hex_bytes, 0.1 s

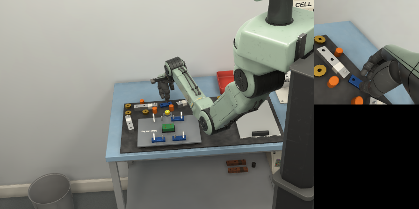R -55 1167 1701, 0 100 0, -26 0 97, 14, tips 19 39 149, 31 72 150, 9 73 150, -13 48 80. Base. Camera 1222, -5 58 81, 100 8 0

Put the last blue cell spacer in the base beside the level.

8007FF859800800800E03800800800800800800800800800800800800800800800
